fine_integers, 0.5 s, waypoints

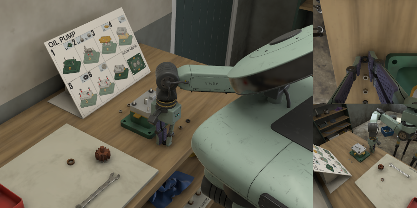R 553 -83 18, 0 0 -100, 98 22 0, 16. Base. Camera -154 598 848, 61 -55 -57, -67 -75 1
55271,-8285,1783,19664,24472,5,1598,0,0,0

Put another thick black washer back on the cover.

55900,-8279,10691,19636,24467,14,0,-6,2,1
